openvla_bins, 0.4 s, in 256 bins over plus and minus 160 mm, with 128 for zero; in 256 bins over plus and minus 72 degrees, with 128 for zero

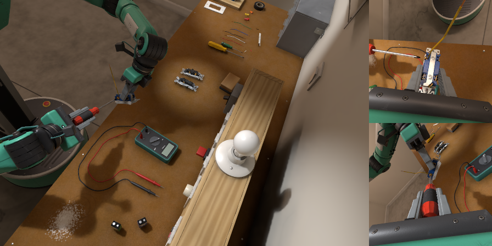R -296 -24 792, 40 -43 81, 53 83 18, 25. L -201 -100 909, -50 63 59, 41 -43 80, 32. Camera 895, 14 -51 -85

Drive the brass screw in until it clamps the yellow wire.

128 128 129 95 163 63 1 128 128 128 128 128 128 0
